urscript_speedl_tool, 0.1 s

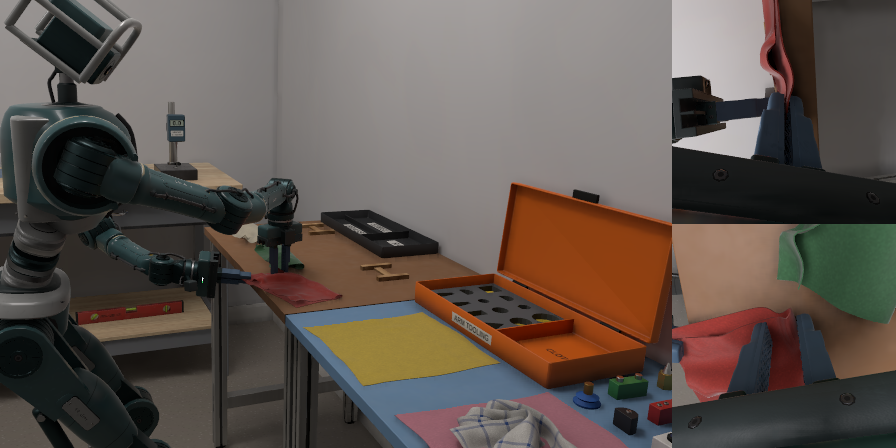R -131 512 1671, 0 100 1, 77 0 64, 23. L -211 521 1617, 98 11 14, -14 95 28, 3. Base. Camera 526, 1 23 97, 100 -3 0

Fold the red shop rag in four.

speedl(in_tool([0.001, -0.003, 0.010, 0.00, 0.00, 0.00]), a=5) # right
rq_move(211) # right
speedl(in_tool([0.000, 0.000, 0.000, 0.00, 0.00, 0.00]), a=5) # left
rq_move(254) # left
set_base([0.000, 0.000, 0.00])
